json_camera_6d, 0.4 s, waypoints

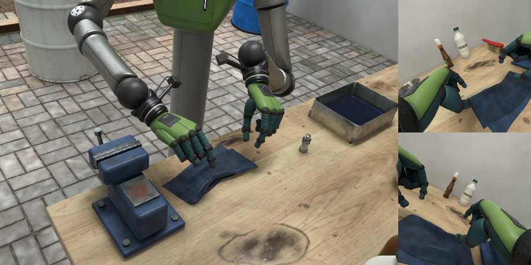R 8 65 801, 46 84 29, 56 -2 -83, 29, tips 15 16 125, 15 77 125, 6 43 74, -10 40 66, -21 39 60. L 129 17 878, -23 95 22, -48 -30 82, 17, tips 15 -24 125, 15 -69 125, 6 -43 74, -10 -40 66, -22 -39 60. Camera 1518, 9 -78 -62
{"right": {"position": [0.008, 0.065, 0.801], "rotation": [0.689, -0.542, 0.481, 0.562, -0.020, -0.827], "gripper": 0.029, "thumb": [0.015, 0.016, 0.125], "index": [0.015, 0.077, 0.125], "middle": [0.006, 0.043, 0.074], "ring": [-0.010, 0.040, 0.066], "little": [-0.021, 0.039, 0.060]}, "left": {"position": [0.129, 0.017, 0.878], "rotation": [-0.846, -0.084, -0.527, -0.482, -0.305, 0.822], "gripper": 0.017, "thumb": [0.015, -0.024, 0.125], "index": [0.015, -0.069, 0.125], "middle": [0.006, -0.043, 0.074], "ring": [-0.010, -0.040, 0.066], "little": [-0.022, -0.039, 0.060]}}

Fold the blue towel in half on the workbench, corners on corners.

{"right": {"position": [0.026, 0.009, 0.886], "rotation": [0.526, -0.725, 0.444, 0.618, -0.032, -0.785], "gripper": 0.029, "thumb": [0.016, 0.016, 0.124], "index": [0.015, 0.077, 0.125], "middle": [0.006, 0.043, 0.074], "ring": [-0.010, 0.040, 0.066], "little": [-0.021, 0.039, 0.060]}, "left": {"position": [0.116, -0.003, 0.906], "rotation": [-0.919, -0.260, -0.297, -0.259, -0.171, 0.951], "gripper": 0.017, "thumb": [0.015, -0.024, 0.125], "index": [0.015, -0.069, 0.125], "middle": [0.006, -0.043, 0.075], "ring": [-0.010, -0.041, 0.066], "little": [-0.021, -0.039, 0.060]}}
